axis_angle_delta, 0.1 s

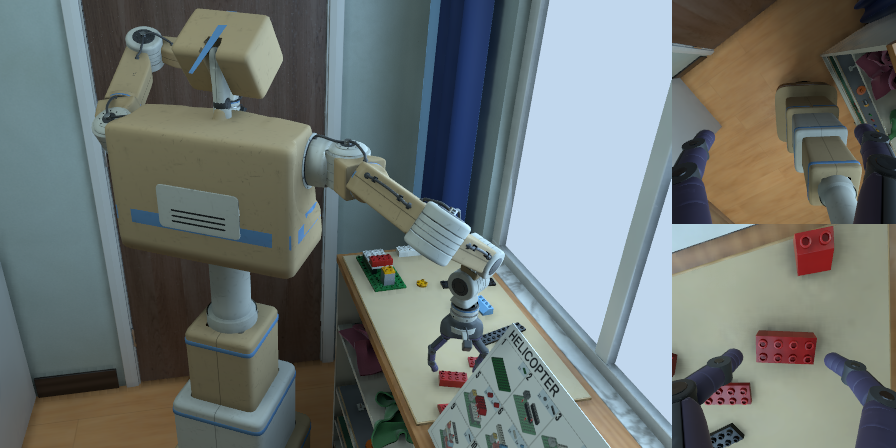R -9 -566 922, 0 0 -100, -22 98 0, 76, tips 0 -47 146, 0 46 147. L 374 167 1181, 0 0 -100, 0 -100 0, 126, tips 0 75 146, 0 -74 147. Base. Camera -1139 -611 1857, 85 26 -46, 30 -95 3

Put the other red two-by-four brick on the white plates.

right position: 0.0 0.1 -1.8; rotation: -0.20 0.78 0.59 0.1; gripper: 7.6; thumb: 0.0 0.1 0.0; index: 0.0 -0.1 0.0
left position: 0.0 0.0 0.0; rotation: -0.12 0.99 0.02 0.1
